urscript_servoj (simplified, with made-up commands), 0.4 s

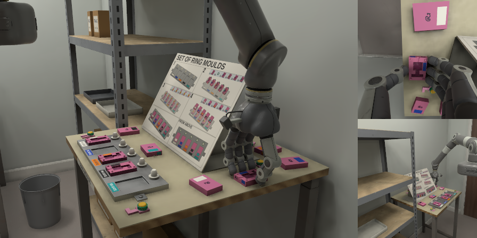R joints 48 73 32 84 142 -45 107, 594 -255 28, 0 4 -100, 0 100 4, 45, tips 0 -34 175, 30 34 178, 0 34 178, -30 34 178. Torso joints 981. Base. Camera 95 -827 376, 45 85 -28, 89 -46 0
servoj([0.8446, 1.2770, 0.5509, 1.4650, 2.4720, -0.7786, 1.8640])
rq_move(180)
set_thumb([0.000, -0.034, 0.175])
set_index([0.030, 0.034, 0.178])
set_middle([0.000, 0.034, 0.178])
set_ring([-0.030, 0.034, 0.178])
set_torso([0.981])
set_base([0.000, 0.000, 0.0000])

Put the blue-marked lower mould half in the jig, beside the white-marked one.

servoj([0.8402, 1.2747, 0.5486, 1.4712, 2.4699, -0.7734, 1.8694])
rq_move(168)
set_thumb([0.000, -0.038, 0.176])
set_index([0.030, 0.036, 0.178])
set_middle([0.000, 0.037, 0.178])
set_ring([-0.030, 0.037, 0.178])
set_base([0.000, 0.000, 0.0001])
